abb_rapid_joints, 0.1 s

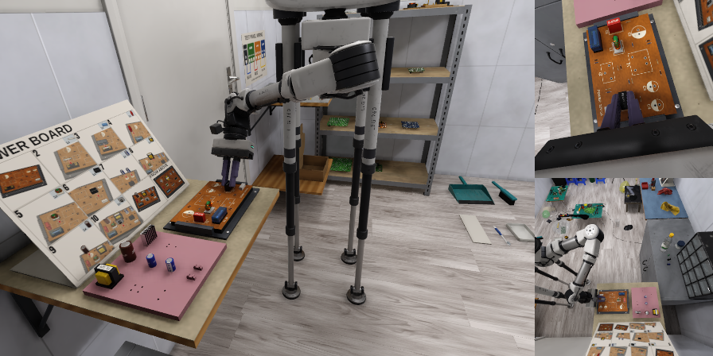R joints -10 106 102 138 118 88 -123, 539 -292 31, 56 -9 -83, -16 -99 0, 13. Torso joints 635. Base. Camera 1258 -48 437, -87 -16 -47, -15 99 -6
MoveAbsJ [-9.6,105.8,101.7,137.9,117.9,87.9,-122.8], vmax, fine, tool0;
g_MoveTo 12.8;
Set_torso [634.7];
Set_base [0.0,0.0,0.0];

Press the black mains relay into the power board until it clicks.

MoveAbsJ [-9.4,105.1,102.9,137.5,118.6,87.4,-122.7], vmax, fine, tool0;
g_MoveTo 6.7;
Set_base [0.0,-0.1,0.0];
